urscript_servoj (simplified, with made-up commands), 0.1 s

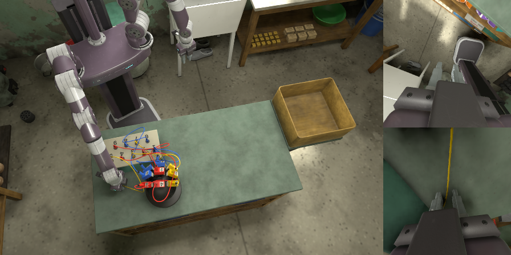R joints 7 85 21 26 0 47 -61, 580 -255 19, 0 0 -100, 81 -59 0, 26. L joints 50 -1 42 123 1 17 -52, 212 370 251, 0 -1 -100, -1 -100 1, 26. Torso joints 845. Base. Camera 1028 -110 1446, -34 22 -91, 53 85 1
right: servoj([0.1261, 1.4887, 0.3740, 0.4598, -0.0029, 0.8154, -1.0609])
right: rq_move(184)
left: servoj([0.8798, -0.0179, 0.7286, 2.1462, 0.0142, 0.2895, -0.9044])
left: rq_move(184)
set_torso([0.845])
set_base([0.000, 0.000, 0.0000])

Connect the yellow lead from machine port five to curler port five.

right: servoj([0.1259, 1.5125, 0.3546, 0.4525, -0.0031, 0.8183, -1.0608])
left: servoj([0.8795, -0.0111, 0.7182, 2.1533, 0.0134, 0.2867, -0.9033])
